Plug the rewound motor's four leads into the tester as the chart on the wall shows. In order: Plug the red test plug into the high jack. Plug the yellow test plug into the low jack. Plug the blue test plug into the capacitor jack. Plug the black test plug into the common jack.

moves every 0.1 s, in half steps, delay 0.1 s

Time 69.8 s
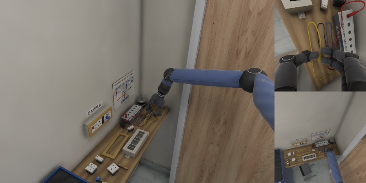C528 R528682509468593517440467573003t500486659i515510660m485513661e643582431

R465478508501524532500e542540493
R463480509501524532500
R461484510499524532500
R461484510500522534500
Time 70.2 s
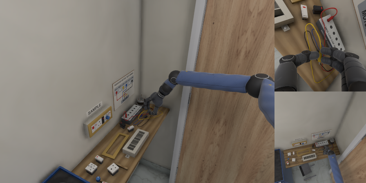C528 R520678511453585525463455581003t500486659i515510660m485513661e651589429

R461486510498522535500
R463488509498520535500
R463490509496520536500
R464492511496518536500e520556491
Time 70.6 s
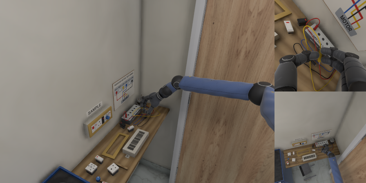C528 R512675514438572532488452587003t500486659i515510660m485513661e657599428

R465494508496518536500
R465494508495516538500
R469496507493514539500
R471498508492514537500
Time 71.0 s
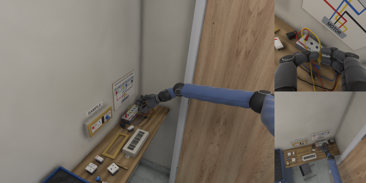C528 R504673517427556538512456589003t500486659i515510660m485513661e660611427

R473500508492514537500e502568489
R473502508493512539500e498570488
R477502506493510539500e497572486
R479502506491510539500
